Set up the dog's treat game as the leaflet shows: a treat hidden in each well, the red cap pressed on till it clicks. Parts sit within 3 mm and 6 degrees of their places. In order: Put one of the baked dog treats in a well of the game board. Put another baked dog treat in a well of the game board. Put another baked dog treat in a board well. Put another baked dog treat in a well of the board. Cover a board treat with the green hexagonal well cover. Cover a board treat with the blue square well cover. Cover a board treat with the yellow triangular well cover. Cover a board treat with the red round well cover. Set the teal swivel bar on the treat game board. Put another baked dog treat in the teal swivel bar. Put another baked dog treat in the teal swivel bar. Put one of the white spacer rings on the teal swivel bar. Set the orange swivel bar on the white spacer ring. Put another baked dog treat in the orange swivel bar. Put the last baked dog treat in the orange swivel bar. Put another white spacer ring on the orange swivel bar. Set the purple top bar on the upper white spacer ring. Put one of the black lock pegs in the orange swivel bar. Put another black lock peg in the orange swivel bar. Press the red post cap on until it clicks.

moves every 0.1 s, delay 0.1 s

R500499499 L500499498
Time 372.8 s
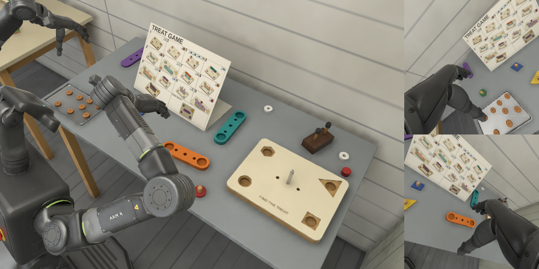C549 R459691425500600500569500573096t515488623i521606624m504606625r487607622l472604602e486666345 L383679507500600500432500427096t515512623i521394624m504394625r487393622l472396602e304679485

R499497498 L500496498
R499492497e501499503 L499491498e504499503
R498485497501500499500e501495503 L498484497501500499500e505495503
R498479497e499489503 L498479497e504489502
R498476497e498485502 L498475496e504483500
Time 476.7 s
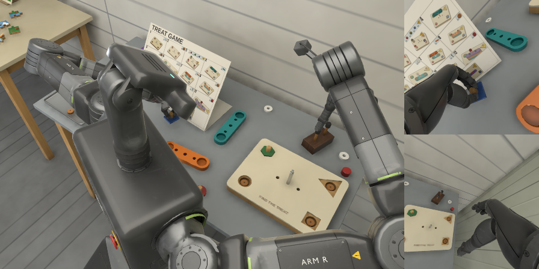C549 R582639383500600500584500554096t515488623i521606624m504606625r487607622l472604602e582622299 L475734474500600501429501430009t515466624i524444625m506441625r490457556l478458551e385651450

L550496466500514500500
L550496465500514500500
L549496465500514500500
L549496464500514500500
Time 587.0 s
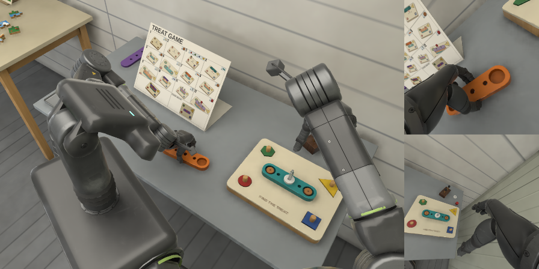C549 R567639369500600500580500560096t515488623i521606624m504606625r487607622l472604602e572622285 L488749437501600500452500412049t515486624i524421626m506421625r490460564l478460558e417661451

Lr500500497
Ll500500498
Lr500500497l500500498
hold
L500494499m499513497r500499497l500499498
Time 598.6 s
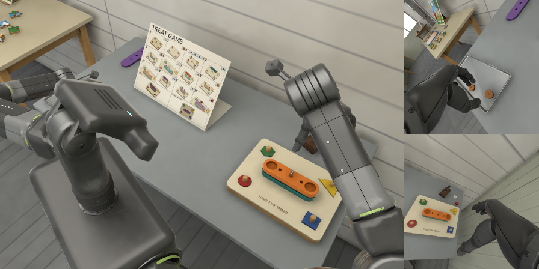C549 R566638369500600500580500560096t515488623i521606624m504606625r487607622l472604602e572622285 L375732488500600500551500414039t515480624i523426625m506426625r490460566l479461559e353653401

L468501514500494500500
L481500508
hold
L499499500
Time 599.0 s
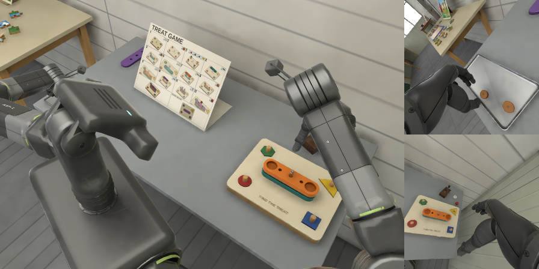C549 R566638369500600500580500560096t515488623i521606624m504606625r487607622l472604602e572622285 L363733493501600500557499418039t515480624i523426625m506426625r490460566l479461559e353654402

hold
L501499500
L501501500
L502510500
L503520500
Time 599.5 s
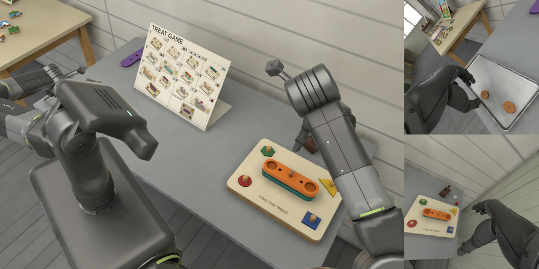C549 R566638368500600500580500560096t515488623i521606624m504606625r487607622l472604602e572622285 L362733493500600500557500418039t515480624i523426625m506426625r490460566l479461559e353654402

L503528500
L503529500
L502523500500499500500
L502514500
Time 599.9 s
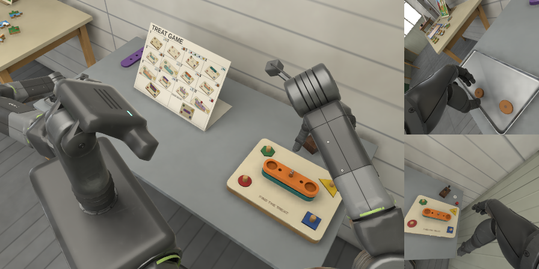C549 R566638369500600500580500560096t515488623i521606624m504606625r487607622l472604602e572622285 L363744493500600500557500418039t515480624i523426625m506426625r490460566l479461559e355656406

L501509499e502507502
L501507499e501506500
Le501504501
hold
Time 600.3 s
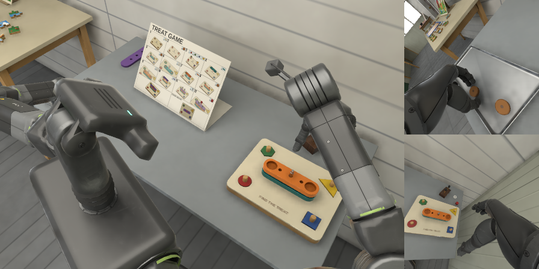C549 R567638369500600500580500560096t515488623i521606624m504606625r487607622l472604602e572622285 L363749493500600500557500418039t515480624i523426625m506427625r490460566l479461559e356659408

Lm500499500
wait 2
L501499499
L501498499t500497500i500502500m500502500
Lt500492500i500507500m500508500
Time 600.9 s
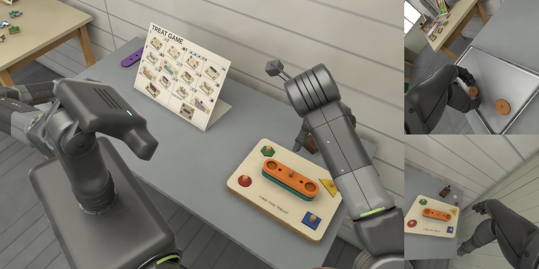C549 R566639369500600500580500560096t515488623i521606624m504606625r487607622l472604602e572622285 L363749493501600500557500418039t515480624i523426625m506426625r490460566l479461559e356659408

Lt500488500i500511500m500511500
L501498500t500489500i500511500m500511500
L501498500t500497499i500501500m500501500
Lt500497498m500500499r500500498l500500498
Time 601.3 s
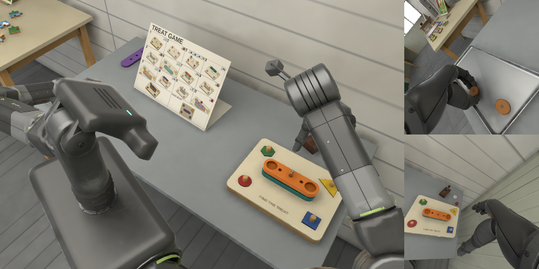C549 R567638369500600500580500560096t515488623i521606624m504606625r487607622l472604602e572622285 L363748493500600500557500418022t515472625i524436626m506436626r490460566l479461559e356659408

Lm500499499r500500497
Lt500494499i500503499m500504499l500500497
Lt500495500i500505499r500500497
Lr500499498l500499498
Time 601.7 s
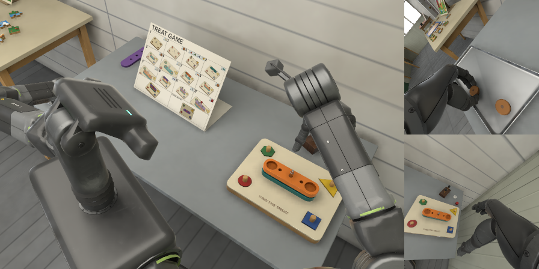C549 R566638369500600500580500560096t515488623i521606624m504606625r487607622l472604602e572622285 L363748493500600500557500418022t515471624i524434625m507434625r490460563l479461557e356659408

Li499503500r500499498
hold
hold
hold
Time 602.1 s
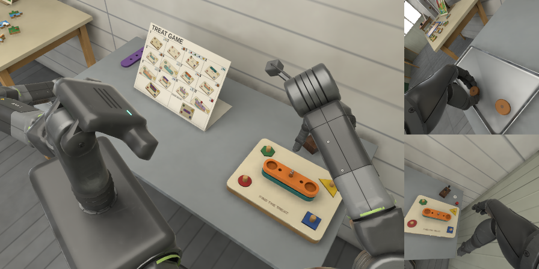C549 R567638369500600500580500560096t515488623i521606624m504606625r487607622l472604602e572622285 L363748493500600500557500418022t515472625i523435625m507435625r490459561l479460555e356659408

L503498499
hold
hold
hold
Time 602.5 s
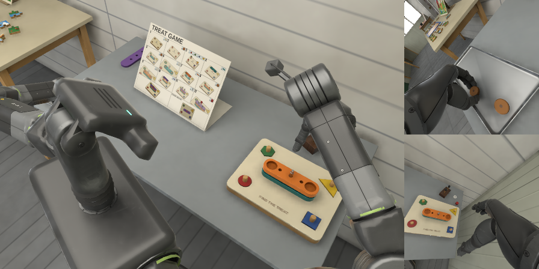C549 R567638369500600500580500560096t515488623i521606624m504606625r487607622l472604602e572622285 L364748493500600500557500418022t515472625i523435626m507435625r490459561l479460555e356659408

L501491500
L504482499
L516475493500502501500
L531475487500505501500
L545479482500507500500
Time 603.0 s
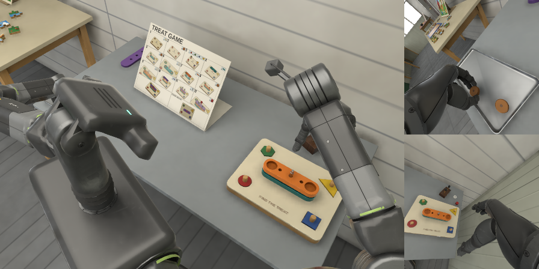C549 R566638369500600500580500560096t515488623i521606624m504606625r487607622l472604602e572622285 L366743492500600500557500418022t515472625i523435626m507435625r490459561l479460555e355657406

L552485479500508500500
L556490478500508500500e501501502
L557493478500508500500e503503506
L557494478500509500500e505503510
